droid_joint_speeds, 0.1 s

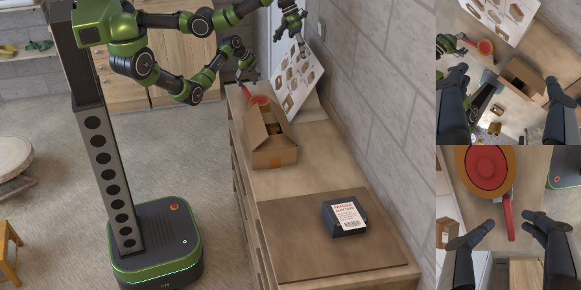R joints -38 39 72 -26 -79 -141, 625 142 108, 0 -1 -100, -100 7 0, 45, tips 0 -32 145, 12 30 147, -12 30 147. L joints -31 82 39 14 -93 144, 708 -157 416, 3 19 -98, 35 -92 -17, 126, tips 0 75 146, 12 -74 147, -12 -74 146. Torso joints 618. Base. Camera 37 -1640 1193, 18 77 -61, 96 -28 -8

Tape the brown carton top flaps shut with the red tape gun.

[0.02, -0.09, -0.24, 0.03, 0.37, 0.07, 0.68, 0.000, 0.021, -0.005, 0.000, -0.010, -0.005, 0.000, 0.000, 0.000, 0.00, 0.00, 0.00, 0.00, 0.00, 0.00, 0.00, 0.000, 0.000, 0.000, 0.000, 0.000, 0.000, 0.000, 0.000, 0.000, 0.000, 0.000, 0.000, 0.00]
